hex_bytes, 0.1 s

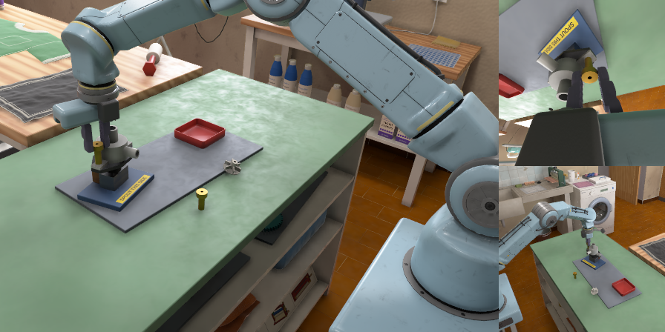R -238 448 791, 0 100 0, -72 0 -69, 21. Base. Camera 586, 4 52 85, 100 -9 0

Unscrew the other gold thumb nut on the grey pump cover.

80C7FB7F98018008BC7E8800800800
